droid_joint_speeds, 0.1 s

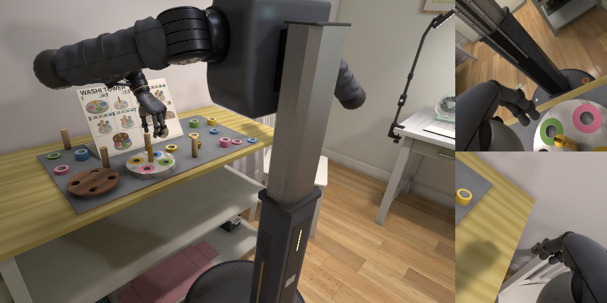R joints -22 44 50 126 62 -90 -2, 354 -480 261, 0 0 -100, 100 0 0, 96, tips 15 -12 123, 21 106 124, 4 106 125, -13 107 122, -28 104 102. L joints 69 44 -87 102 106 -92 -108, 379 176 153, 3 0 -100, 96 26 3, 38, tips 16 -20 124, 24 -72 125, 6 -73 125, -10 -41 62, -22 -39 56. Torso joints 815. Base. Camera -491 569 550, 67 -58 -45, -64 -77 4

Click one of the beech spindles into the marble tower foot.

[0.00, -0.01, 0.01, 0.01, 0.00, 0.00, 0.00, 0.00, 0.000, 0.000, 0.000, 0.000, 0.000, 0.000, 0.000, 0.000, 0.000, 0.000, 0.000, 0.000, 0.000, 0.000, 0.000, -0.05, -0.08, 0.09, 0.17, 0.00, 0.39, 0.87, 0.60, 0.000, 0.000, 0.000, 0.000, 0.000, 0.000, 0.000, 0.000, 0.000, 0.000, 0.000, 0.000, 0.000, 0.000, 0.000, 0.000, 0.000, 0.000, 0.00]
